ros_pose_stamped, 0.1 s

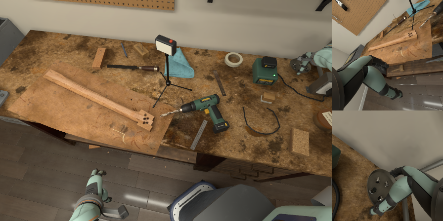R 375 -789 52, 1 -3 -100, 49 -87 3, 81, tips 14 -13 102, 18 93 102, 3 92 102. L 401 259 163, 0 0 -100, -99 17 0, 69, tips 13 1 104, 18 -80 106, 3 -80 105. Base. Camera 256 97 750, 39 -23 -89, -56 -83 -4
right_pose: {position: {x: 0.3751, y: -0.7891, z: 0.0519}, orientation: {x: 0.968, y: 0.252, z: 0.003, w: 0.017}}
right_gripper: {position: 0.0806}
right_thumb: {thumb_x: 0.0139, thumb_y: -0.0126, thumb_z: 0.1016}
right_index: {index_x: 0.0178, index_y: 0.0934, index_z: 0.1017}
right_middle: {middle_x: 0.0035, middle_y: 0.0924, middle_z: 0.1025}
left_pose: {position: {x: 0.4009, y: 0.2590, z: 0.1628}, orientation: {x: 0.643, y: -0.766, z: 0.003, w: 0.001}}
left_gripper: {position: 0.0688}
left_thumb: {thumb_x: 0.0130, thumb_y: 0.0013, thumb_z: 0.1042}
left_index: {index_x: 0.0176, index_y: -0.0801, index_z: 0.1057}
left_middle: {middle_x: 0.0033, middle_y: -0.0801, middle_z: 0.1050}
base: {forward: 0.0000, left: 0.0000, turn_left: 0.000}

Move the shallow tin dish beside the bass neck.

right_pose: {position: {x: 0.3696, y: -0.7824, z: 0.0848}, orientation: {x: 0.968, y: 0.252, z: 0.003, w: 0.016}}
right_gripper: {position: 0.0779}
right_thumb: {thumb_x: 0.0139, thumb_y: -0.0036, thumb_z: 0.1035}
right_index: {index_x: 0.0170, index_y: 0.0811, index_z: 0.1055}
right_middle: {middle_x: 0.0036, middle_y: 0.0896, middle_z: 0.1030}
left_pose: {position: {x: 0.4000, y: 0.2594, z: 0.1630}, orientation: {x: 0.643, y: -0.766, z: 0.004, w: 0.001}}
left_thumb: {thumb_x: 0.0131, thumb_y: 0.0017, thumb_z: 0.1041}
left_index: {index_x: 0.0181, index_y: -0.0797, index_z: 0.1054}
left_middle: {middle_x: 0.0038, middle_y: -0.0805, middle_z: 0.1050}
base: {forward: 0.0001, left: 0.0002, turn_left: 0.000}
